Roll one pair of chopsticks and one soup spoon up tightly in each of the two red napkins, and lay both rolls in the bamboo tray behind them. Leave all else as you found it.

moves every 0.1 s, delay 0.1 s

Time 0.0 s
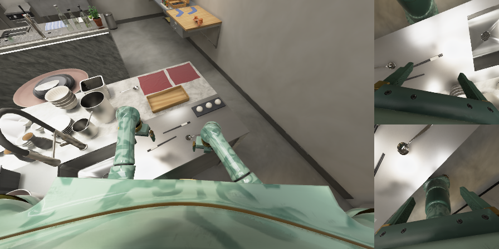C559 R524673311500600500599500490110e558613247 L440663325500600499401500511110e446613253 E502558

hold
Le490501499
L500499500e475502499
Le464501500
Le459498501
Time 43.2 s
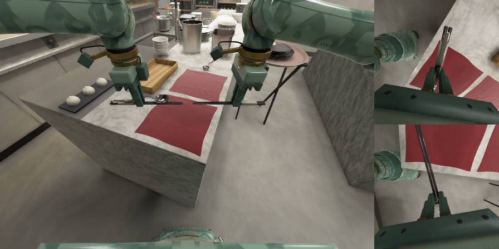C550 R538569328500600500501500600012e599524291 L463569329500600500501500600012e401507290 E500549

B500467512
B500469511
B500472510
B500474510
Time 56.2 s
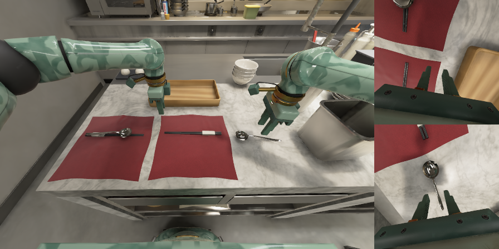C550 R568591320499600500514500599036e623538272 L475596350500600499500501600028e421527303 E500549

hold
hold
hold
R500501500
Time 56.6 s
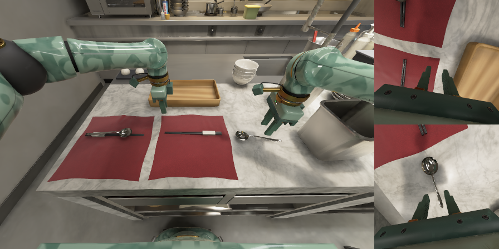C550 R570591319500600500514500599036e625538271 L476596350500600500500500600028e423528303 E500549

R499507499
R499514498500499499500
R499518498
R498519498500498500500
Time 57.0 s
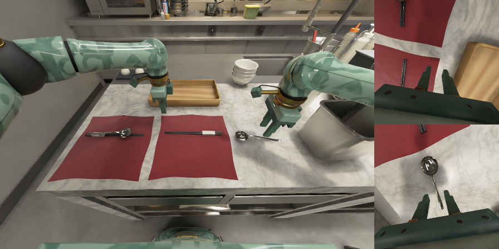C550 R570594319500600500514500599036e624540271 L476596351500600500500500600028e422528303 E500549

R498519498
R499517499500498500500
R499513499
R499509499
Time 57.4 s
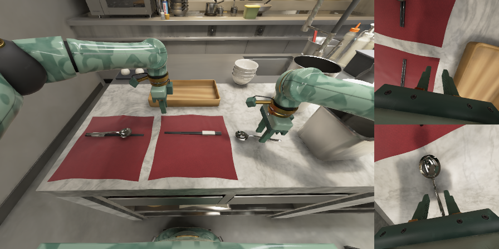C550 R569602319500600500511500599036e624544271 L476596351500600500500500600028e422528303 E500549

R500505499
R500503500
R500502500
R500502500
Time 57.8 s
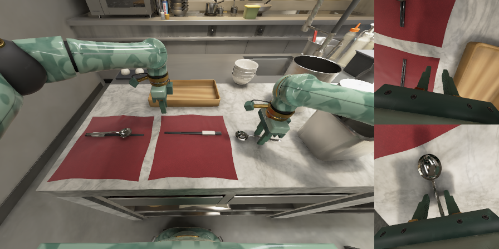C550 R569605319500600500511500599036e624545271 L476596351500600500500500600028e422528303 E500549

R500502499
R500502499
R500502499
R500503499
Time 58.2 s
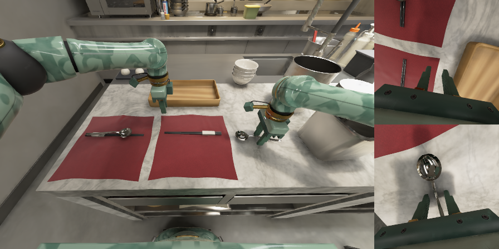C549 R569606319500600500511500599036e624545271 L476596351500600500500500600028e422528303 E500549

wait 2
R500498500
R500497500501500501465
R500497500
hold
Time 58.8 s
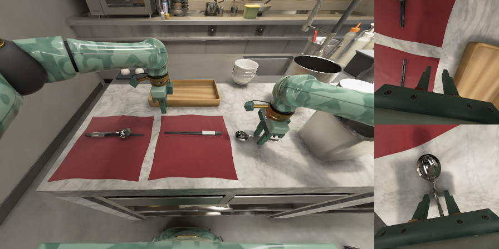C550 R569605319500600500511500599007e624545271 L476596350500600500500500600028e422528303 E500549

hold
R500497499
R500485499
R499472499
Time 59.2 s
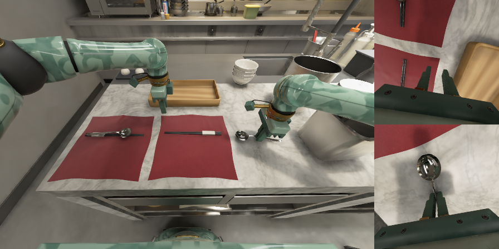C550 R569604319500600500511500599006e624545271 L476596350500600500500500600028e422527303 E500549

R497467499
R493470499
R479479499499499500500
R464489498
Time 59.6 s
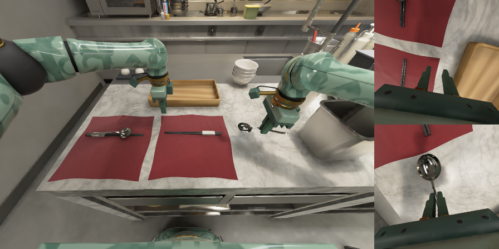C549 R567592319500600501511499599006e624540272 L476596351500600500500500600028e422528303 E500549

R452496498500498500500
R446499498500497500500
R444500498
R444500498500498501500
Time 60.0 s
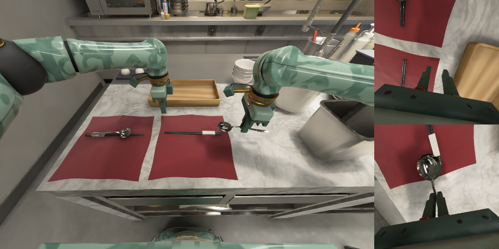C550 R543590318501600500507500600006e609536287 L476596351500600500500500600028e422528303 E500549

R444500498500497501500
R444500498
R443500498501498501500
R447501498501498501500
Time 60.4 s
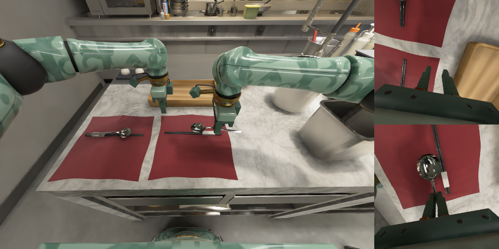C550 R520591318500600500504500600006e590534299 L476596351500600500500500600028e422527303 E500549

R467500498
R488500499500499501500
hold
hold
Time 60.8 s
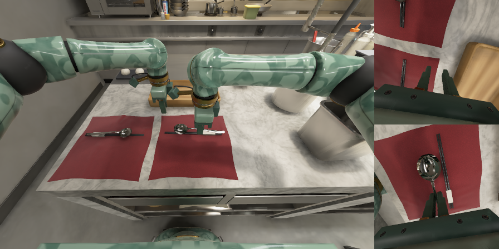C550 R511591317500600500502500600006e582534301 L476596351500600500500500600028e422528303 E500549

R500509510
R500518520
R500521522
R500519517
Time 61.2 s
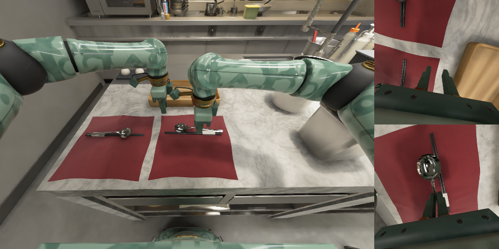C550 R511596323500600499502501600006e581537302 L476596351500600500500500600028e422528303 E500549

R500516508
R500513502
R500508500
R500503500501501500511
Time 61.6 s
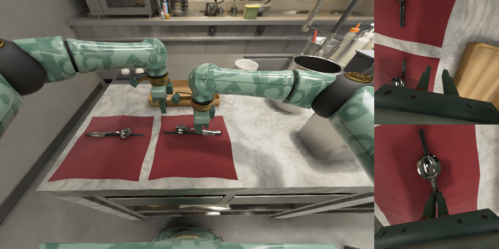C550 R511603326500600500502500600006e580543302 L476596351500600500500500600028e422528303 E500549

R500501499
R500501499500500500512
hold
R500501500
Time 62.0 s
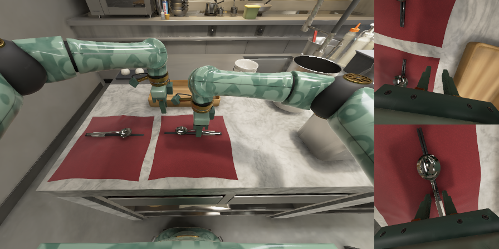C549 R511603326500600500503500600028e580543302 L476596351500600500500500600028e422528303 E500549

hold
hold
hold
R500487499
R502476500
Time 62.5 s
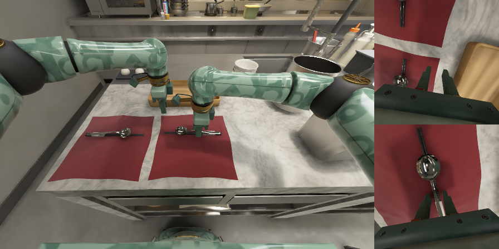C550 R511603326500600500503500600028e580543302 L476596351500600500500500600028e422528303 E500549

R509477506
R517485513
R527492522
R533498528
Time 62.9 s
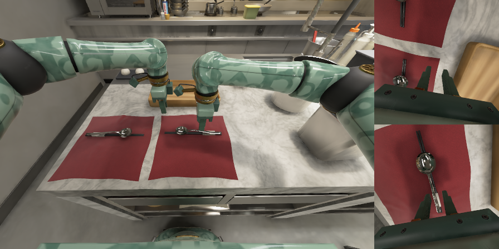C549 R515596329500600500503500600028e583539302 L476596351500600500500500600028e422528304 E500549

R537501530
R537501530
R537500530
R535500528
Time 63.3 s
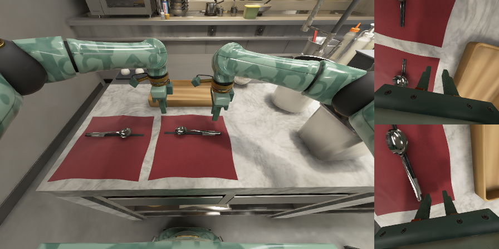C550 R531595343500600500503500600028e590541299 L476596351500600500500500600028e422528303 E500549

R522500517
R508500506
hold
hold
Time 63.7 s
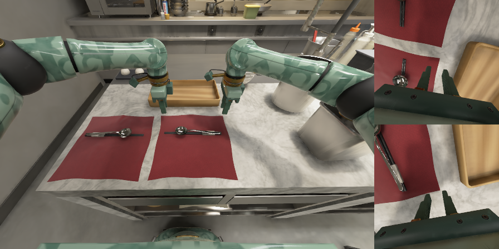C550 R539596349500600500503500600028e591542298 L476596351500600500500500600028e422527303 E500549

hold
hold
hold
R499499499
hold
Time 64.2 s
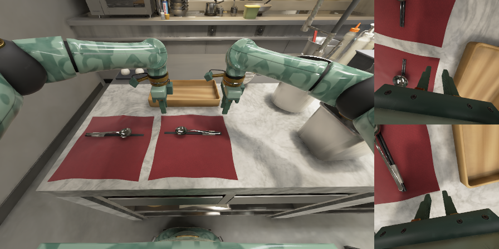C550 R539595349500600500503500600028e591541298 L476596351500600500500500600028e422528303 E500549

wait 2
R499504500 L498504498
R499511499 L496511497
R498517498 L494517497
R498519498 L494519496
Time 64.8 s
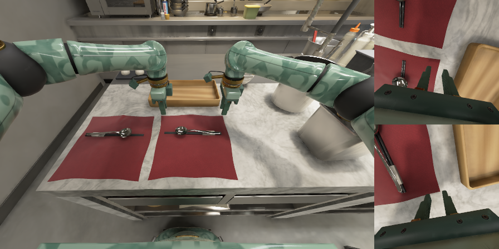C550 R539599349500600500503500600028e591544298 L475599350500600500500500600028e421530303 E500549

R499517499 L496516497
R500512499 L498511498
R500507499 L500507499
R500504499 L500504499
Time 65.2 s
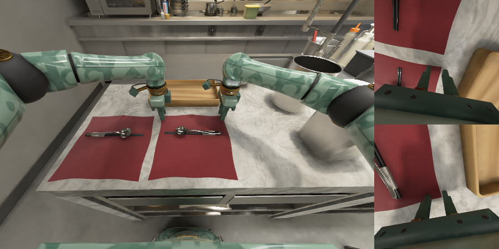C550 R538605349500600500503500600028e591547298 L474605349500600500500500600028e420532303 E500549

R500502499 L500502499
R500502499 L500502500
R500503500 L500503500
hold
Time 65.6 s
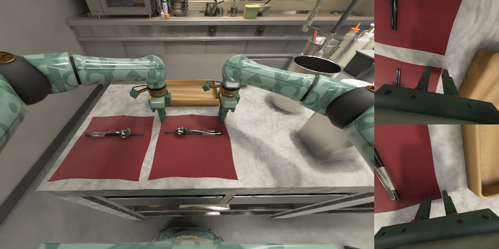C549 R538606349500600500503500600028e591548298 L474606349500600500500500600028e420533304 E500549

hold
hold
R500502499 L500502499
R500502498500500500496 L500502498500500500496
R500502497 L500502497
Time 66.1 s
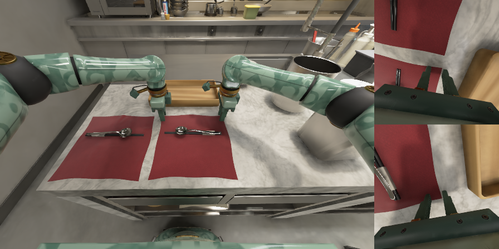C549 R538606349500600500503500600028e591548298 L474606349500600500500500600027e420533304 E500549

R500502496500500500492 L500502497500500500496
R500502497 L500502497
R500502498500500500496 L500502498500500500496
R500502497 L500502497
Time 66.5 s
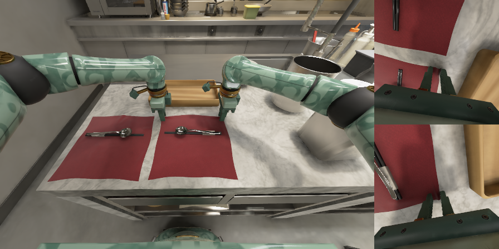C549 R538606348500600500503500600020e591548298 L474606348500600500500500600019e419533304 E500549

R500502497500500500496 L499502497500500500496
R500502497 L499502497
R500502497500500500497 L500502498500500500497
R500502497 L500502497
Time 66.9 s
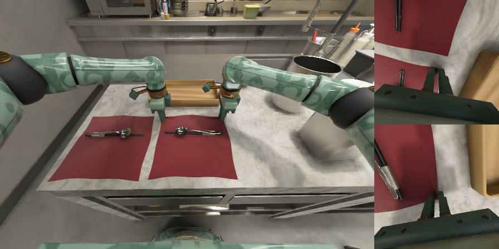C549 R538606347500600500503500600011e592547298 L474606347500600500500500600011e419533303 E500549

R500502497500500500497 L500502497500500500497
R500502497 L500502497
R500502497500500500505 L499502497500500500505
hold
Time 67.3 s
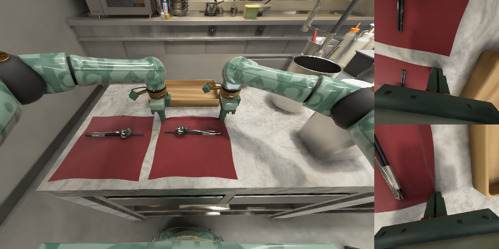C549 R538606346500600500503500600002e593547297 L474606346500600500500500600002e418533303 E500549

hold
hold
R500502499500500500495 L500502500500500500495
hold
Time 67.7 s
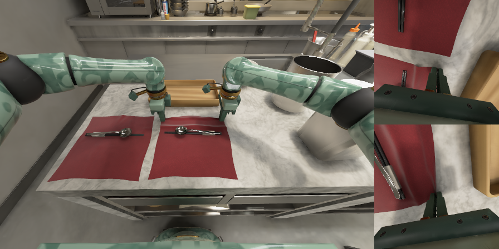C549 R538606345500600500503500600004e593547297 L474606346500600500500500600004e418533303 E500549

L500502499
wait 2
R500500499 L500500500
hold
L500499499
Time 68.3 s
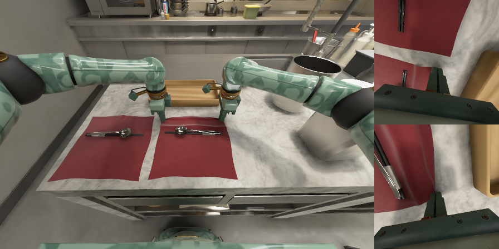C549 R538606345500600501503500600002e593547297 L474606346500600500500500600002e418533303 E500549

hold
hold
L500500500
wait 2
R501500500 L500500500
hold
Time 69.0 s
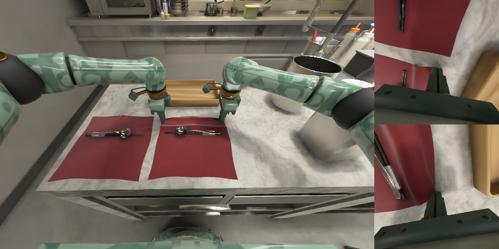C550 R538606345500600500503500600002e593547297 L474606346500600500500500600002e418533303 E500549

hold
hold
R500492497 L500493497500500501500
R500484494 L500485495
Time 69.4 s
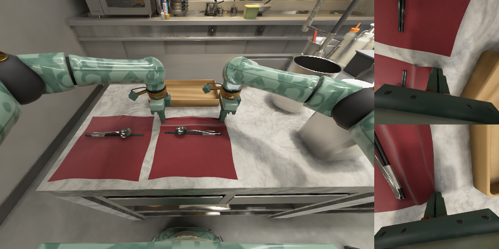C550 R538606345500600500503500600002e593547297 L474606346500600500500500600002e418533303 E500549

R500478490 L500479492
R499476487 L499477489
R499479483 L499479485
R500484478 L500484480
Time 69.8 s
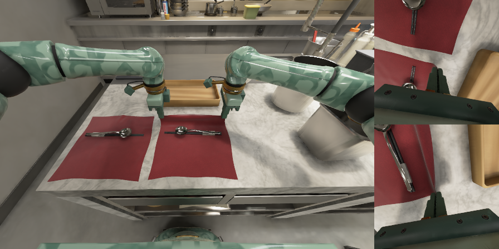C550 R538596341500600501503499600002e596542296 L474597342500600501500499600002e416527302 E500549

R500490474 L500492476
R500496473 L500498474
R499503473 L500503474
R499508474 L499507476
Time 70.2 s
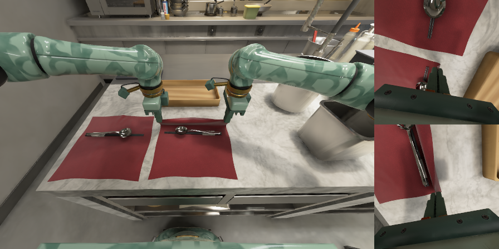C549 R538594329500600501503499600002e602539293 L473595331500600501500499600002e411523299 E500549

R500513479 L500512480
R500517485 L500515485
R500520490 L500518491
R500520493 L500518495e501508502
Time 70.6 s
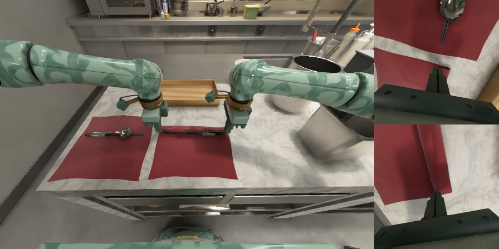C549 R538599322500600501503499600002e604541292 L473600325499600500500500600002e409524299 E500549

R500513496 L500513497e500505501
R500506498 L500506498e499502500
R500502499 L499502499
hold
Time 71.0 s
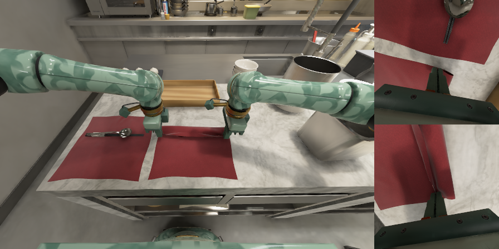C549 R538605321500600500503500600002e604545291 L473605324500600500500500600002e409527299 E500549

L500500499
hold
hold
hold
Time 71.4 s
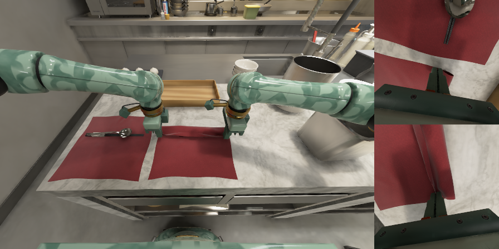C550 R538605321500600500503500600002e604545291 L473605324500600500500500600002e409527299 E500549

hold
R500499499500500500510 L500499500500500500510
R500498499500500500514 L500498500500500500514
hold
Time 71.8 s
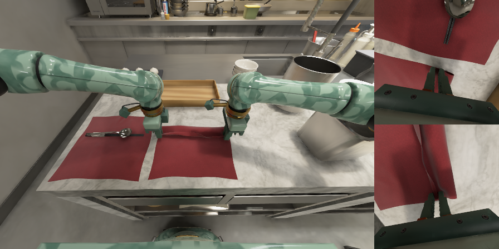C550 R538604321500600500503500600016e604545291 L473605324500600500500500600016e409527299 E500549

R499496499 L500496499
R499488498 L500487498
R500480495 L500479494
R500482482 L499483480
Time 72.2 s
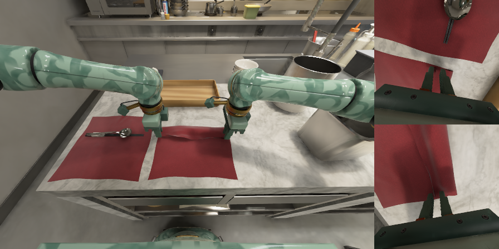C550 R537601320500600501503500600016e604543291 L473601323500600500500500600016e409525299 E500549

R499489467500500500511 L499490465500500500511
R498495457 L499495455
R498497454 L499497452500501500500
R499498453499499500500 L499498451
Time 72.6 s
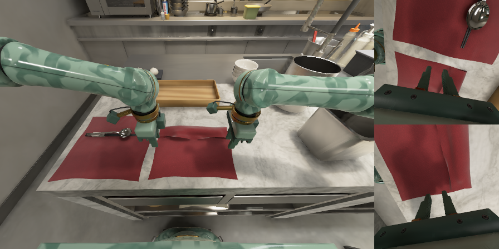C549 R537597307500600501503499600027e607539289 L473597309500600501500499600027e405520296 E500549

R499498453 L499498451499501500500
R498498452 L499498451
R498498456 L500499454499501500500
R499499473 L500499471
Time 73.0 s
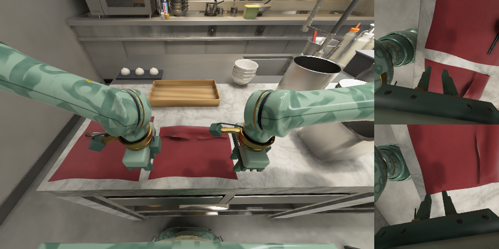C549 R536596287499600501502499600027e609536287 L472596288500600501501499600027e404516294 E500549

L500500489
R499500499
R499500500499500499500
R500499499 L500499499
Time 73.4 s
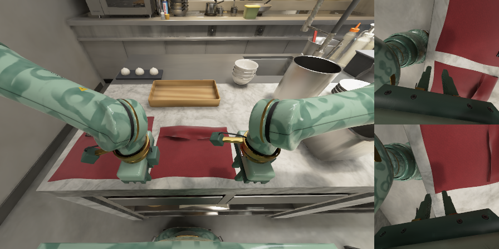C550 R536596283500600500502500600027e609535287 L472596283500600500502500600027e405515294 E500549

hold
hold
hold
R500504500 L500504500
R501511501 L499511500
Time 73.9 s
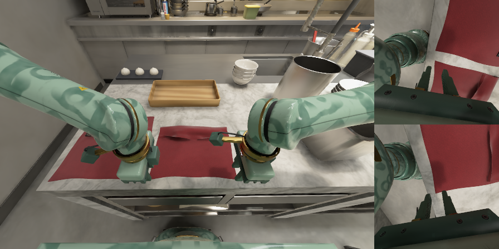C550 R536596283500600500502500600027e608535288 L472596283500600500502500600027e405515294 E500549

R502517502 L499517500
R502519502 L500518501
R502516501 L500515501
R501511500 L500511500
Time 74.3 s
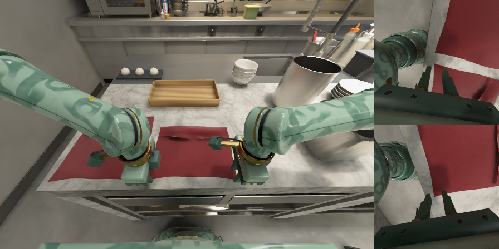C550 R537602283500600500502500600027e609540288 L472602284500600500502500600027e406519296 E500549

R500506500 L500506499
R500503500 L500503499
R500502499 L500502500
R500502499 L500502500
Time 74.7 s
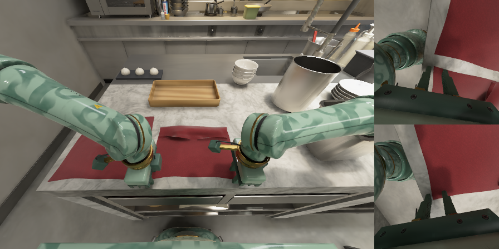C550 R537606284500600500502500600027e609542288 L472606284500600500502500600027e407522297 E500549

R500503499 L500502500
hold
R500502499
hold
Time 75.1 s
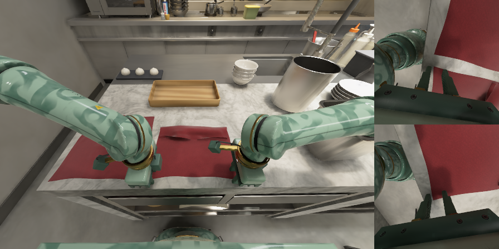C549 R537606284500600501502499600027e609543288 L472606284500600500502500600027e407522297 E500549

L500502499
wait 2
R500502500 L500502501
R500502501500500501496 L500501501499500500496
R500502502 L500501502
R500502502499500500494 L500502502500500500496
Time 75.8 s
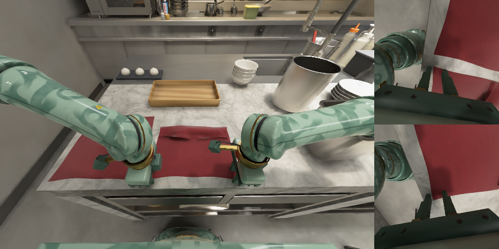C549 R537606284500600501502499600023e609543287 L472606284500600500502500600023e407522297 E500549

R500502502 L499502502
R500502502499500500496 L499501502499500500497
R500502503 L500501503
R500502503500500500496 L500502502500500500496
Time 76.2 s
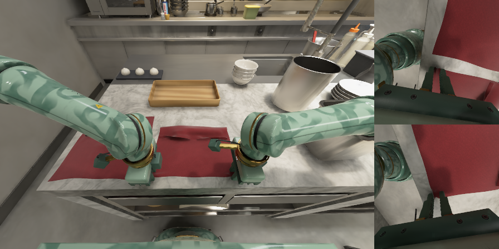C549 R537606285500600500502500600015e609543288 L472606285500600500502500600015e406522297 E500549

L500502502
R500502502500500500497 L500501502500500500497
R500502503 L500501503
R500502503500500500497 L500502503500500500497
